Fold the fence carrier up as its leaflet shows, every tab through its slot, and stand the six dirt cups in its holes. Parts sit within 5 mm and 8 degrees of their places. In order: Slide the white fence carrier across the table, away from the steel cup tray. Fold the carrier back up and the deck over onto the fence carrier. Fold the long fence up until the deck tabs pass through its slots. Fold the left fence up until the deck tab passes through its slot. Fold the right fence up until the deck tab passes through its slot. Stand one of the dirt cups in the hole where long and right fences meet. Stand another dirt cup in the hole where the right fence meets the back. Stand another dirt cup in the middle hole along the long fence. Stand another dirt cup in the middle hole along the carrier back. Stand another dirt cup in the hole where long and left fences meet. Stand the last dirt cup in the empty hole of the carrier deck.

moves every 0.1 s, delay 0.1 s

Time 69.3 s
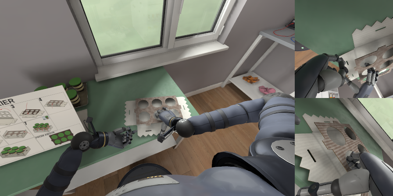C553 R525657318502599511452491587096t581486603i522596621m504601624r488593622l467619590e612583299 L486635300591497541495400505000t533422595i527398623m506460564r490462559l478463555e409627212 E486553

Rm504495504r498501500l494508490 L503516496501500509500
Rm503493504l493503496 L509512502497500512500i501498499
Rm503493504r497500500l495498502 L510506505497500509500
Rm503493504r498499500 L508504505499500504500
Rm502493504r498498500l499497503 L507502505
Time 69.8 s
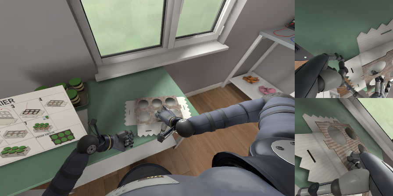C553 R525656318502599511452491587096t581486603i522596621m504600625r487595621l461625583e612583299 L488641299591510541509401504000t533422595i529390621m506460564r490462559l478463555e411628211 E486553

Rm502494504r499497500 L507501504
Rm502495503r500497500 L506500504
Rm503496501r502498500l501499502 L505499504
Rm503497500r502501500l503497504 L504497503501501496500i499499500
Rm503498499l504497505 L501495502502501492500
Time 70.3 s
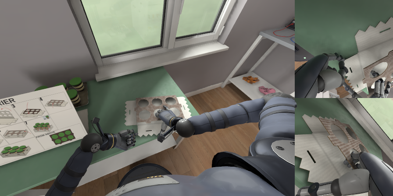C553 R525656318502599512452491587096t581486603i522596621m504599626r487592621l461623585e612583299 L491641300591511541510401504000t533422595i529389621m506460564r490462559l478463555e414630214 E486553

Rm503499499r500502500l504497504 L499494501503500490500
Rl503499501 L498493501502500491500i499504502
Rm503498503r499502500l501501498 L499492502501500492500
Ri499499501m503493504r499503500l500503495 L499491504500500493500i499506503
Ri499498501r498503500l498504494 L500490506498500494500
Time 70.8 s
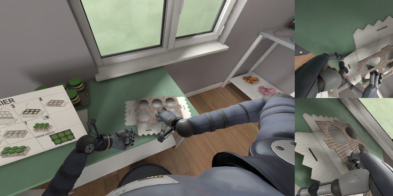C553 R525657318502599511452492587096t581486603i522596621m504601623r488594622l464622586e612583299 L489638300591499541498400502000t533422595i530386620m506460564r490462559l478463555e411628210 E486553

Ri499499500m502493504l496504494 L500490508496500496500
Rm502493504r499499500l496500500 L501489510495500497500
Ri500501500r501498500l496496505 L501489512494500497500i499508503
Rm502494504l497496505 L501490514493500497500i499509503
Rl499496505 L501491514493501498500i499511504
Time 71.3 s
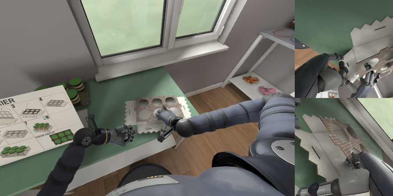C553 R525656318502599511452491587096t581486603i521595622m504599625r487595621l459624583e612583299 L488633304591499542494401512000t533422595i529384619m506460564r490462559l478463555e411629216 E486553

Rm503495503l503497504 L502492514494501498500
Rm503496502l506497504 L502493512495500498500i500513504
Rm503497501l508498504 L502495508497500498500i500514505
Rm504498500l508498503 L503498505i500515505
Rm504499499l506500500 Li499514504
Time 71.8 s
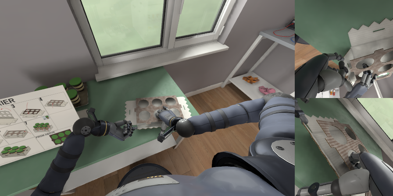C553 R525656318502599512452491587096t581486603i521596622m504599626r487594622l464622588e612583299 L487631308591504541494403522000t533422595i529388620m506460564r490462559l478463555e411629225 E486553

Rl503502497
Rl498503495 Li498512503
Rm503497503r499500500l493503495 Li498511503
Ri501499500m502494504l490502496
Ri501498499m502493504r499500500l493500500 Li497511503
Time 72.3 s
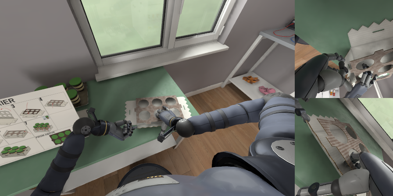C553 R525657318503599511452492587096t581486603i521596622m504601623r487594622l463625582e612583299 L487631308591504541494403522000t533422595i530391621m506460564r490462559l478463555e411629225 E486553

Ri501499500m502493504l496496505
Rm502493504l499497505 Li497510503
Ri500501500r501500500l503496505
Rl506496505
Rm503496503l509496505 Li497510503
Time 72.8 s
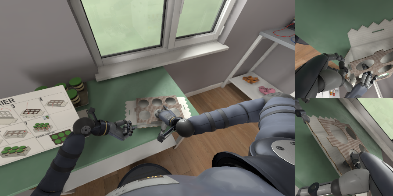C553 R525656318502599512452491587096t581486603i522595622m504599626r487594622l459622586e612583299 L487631308591504541494403522000t533422595i529391621m506460564r490462559l478463555e411629226 E486553

Rm503497502l508498502
Rm504498502l506501499
Rm504499501r499500500l503504495 Li497509503
Rt489513510m504500500r498501500l497506492
Rt488518511m504500500l492506492 Li497509503
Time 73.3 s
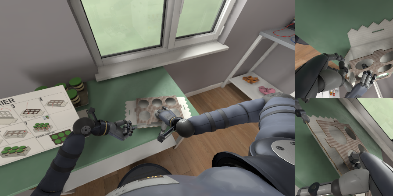C553 R525656318502599512452491587096t580486603i522595622m504600625r488594622l468623585e612583299 L487631308591504541495403522000t533422595i529391621m506460564r490462559l478463555e411629225 E486553

Rt487531512m503500501l488504493
Rt490535507m501499501l489500499
Rt496539499m500498502r501499500l491495505
Rt496539498m502495504l496494507
Rt495536498i499499501m504493504l503494509
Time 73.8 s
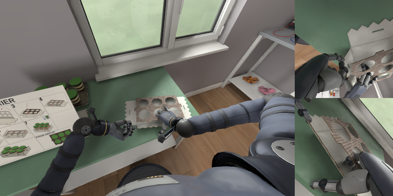C553 R525657317502600510451493587078t569508615i521596621m501605623r487594622l453626580e612583299 L487631309591504541495402521000t533422595i529390621m506460564r490462559l478463555e411629226 E486553

Rt494534499m507493504l510495508
Rt493533499i499498501m508491504l510495507 L504498503500500497500i496510504
Rt493532500i499497501l508499502
Ri499496501l507501498
Ri500496500l506504494
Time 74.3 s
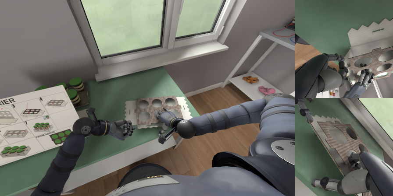C553 R525657317502599511451492587076t568510615i521595622m501607625r487594622l463620588e613583299 L487631309591504541494402522000t533422595i529389621m506460564r490462559l478463555e411629226 E486553

Rl504504494 Li496512503
Ri501498499l499506492
Ri502500498l494502498 Li497512503
Rt493533500i502502498l490497504 Li497511503
Ri501503500l490495506
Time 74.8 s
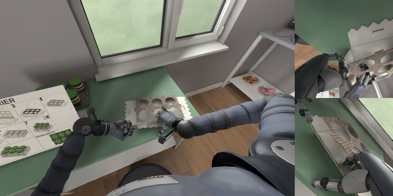C553 R525657317502599511451492587075t568510615i522593621m501607625r487594622l463627580e613583299 L487631309591504541495402521000t533422595i529389621m506460564r490462559l478463555e411629226 E486553

Ri499502501l490495505 L502496503i497511503
R499510507493501498500l495495505 L500490502i497512503
R499509507492501497500l503495506 L495486497
R499509508491501497500t493532499l509496506 L488485489i497510503
R500508508491501497500t493532499l508498503 L491488494500505506500i501495499
